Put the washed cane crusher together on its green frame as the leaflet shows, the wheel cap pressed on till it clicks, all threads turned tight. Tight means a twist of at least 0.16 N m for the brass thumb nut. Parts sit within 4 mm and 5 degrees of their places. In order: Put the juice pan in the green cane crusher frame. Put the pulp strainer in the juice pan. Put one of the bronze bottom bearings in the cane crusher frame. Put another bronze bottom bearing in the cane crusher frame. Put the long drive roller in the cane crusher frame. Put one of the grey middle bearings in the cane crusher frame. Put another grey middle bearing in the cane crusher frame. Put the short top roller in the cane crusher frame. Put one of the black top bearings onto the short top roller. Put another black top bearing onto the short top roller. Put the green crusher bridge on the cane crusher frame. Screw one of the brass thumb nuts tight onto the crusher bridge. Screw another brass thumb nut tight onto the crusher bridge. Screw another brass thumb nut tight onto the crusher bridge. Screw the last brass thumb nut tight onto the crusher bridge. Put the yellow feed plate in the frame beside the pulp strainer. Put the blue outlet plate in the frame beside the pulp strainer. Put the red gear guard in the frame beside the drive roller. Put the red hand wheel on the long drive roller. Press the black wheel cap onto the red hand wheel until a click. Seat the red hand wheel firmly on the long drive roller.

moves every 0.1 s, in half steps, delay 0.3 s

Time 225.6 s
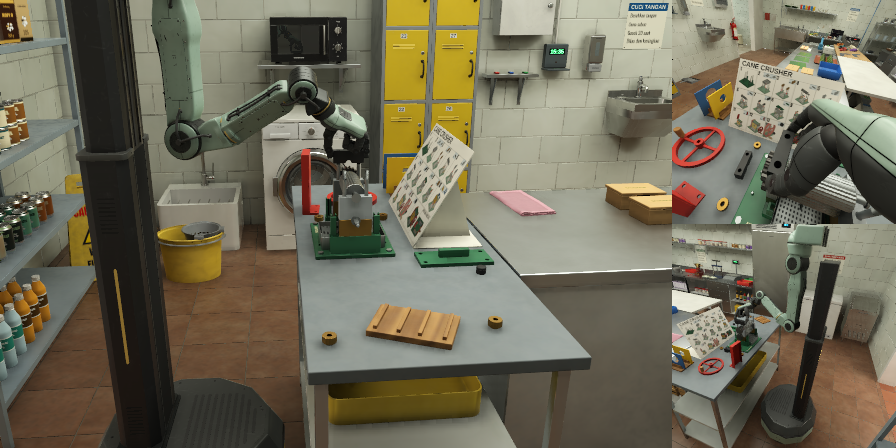C519 R507591658495589545600501510050t519512649i519611651m508554576r486551567e403577641

R498510500
R500510500
R500508500
R500508500
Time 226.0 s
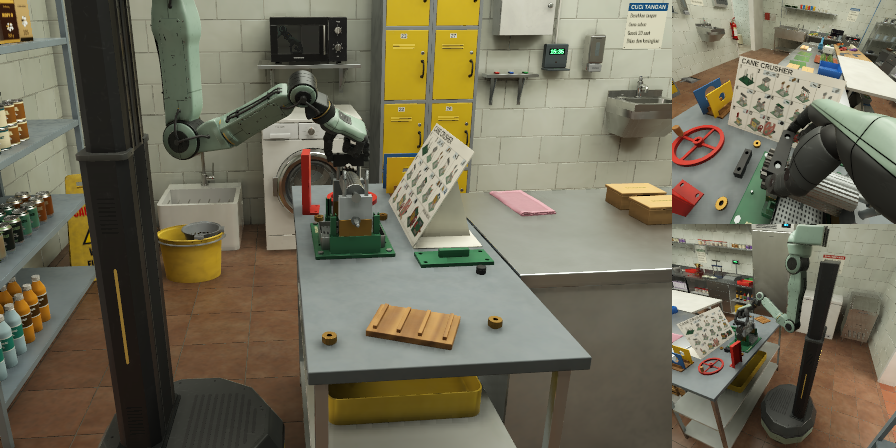C519 R507593658495589545600501510050t519513649i519611651m508554576r486551567e402577641

R498508500
R498508500t501519498
R500508500
R500510500
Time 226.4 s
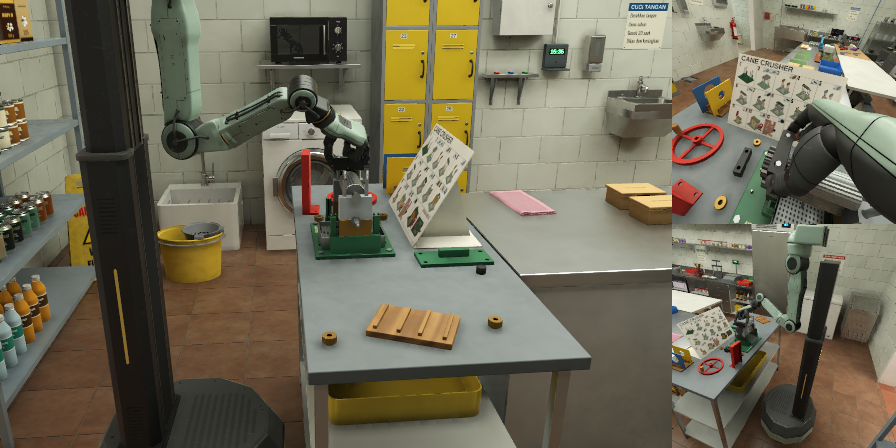C519 R507596658495589545600501510050t519513649i519611651m508554576r486551567e401577641

R500508500
R498508500
R498508500
R500508500
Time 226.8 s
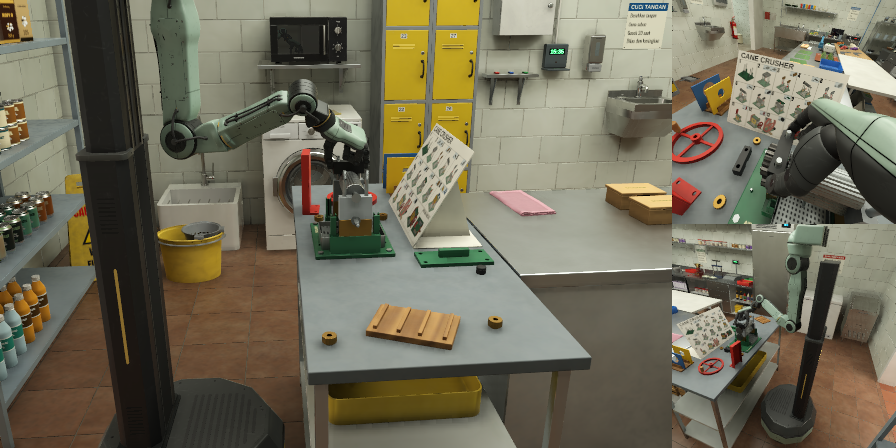C519 R507598658495589545600501510050t519513649i519611651m508554576r486551567e400577642

R500510500
R498510500
R498508500
R500506500
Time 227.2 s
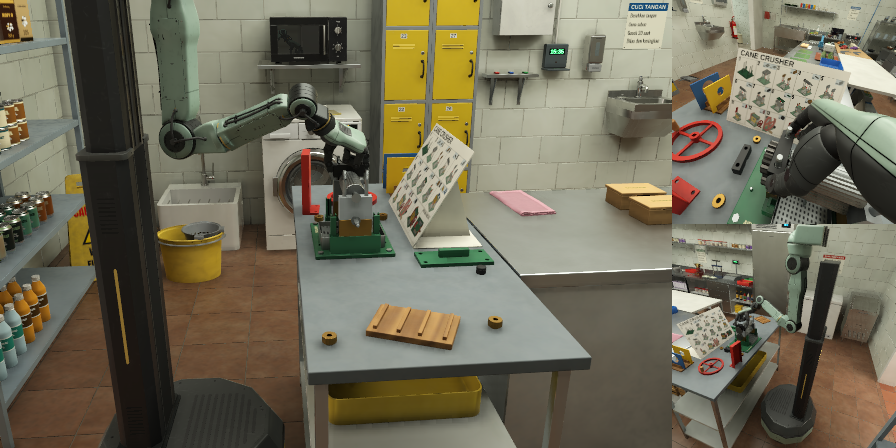C519 R507600658495589545600501509050t519513649i519611651m508554576r486551567e399577642

hold
hold
R500498498t501515499i501487501
Rt500506500i500495501
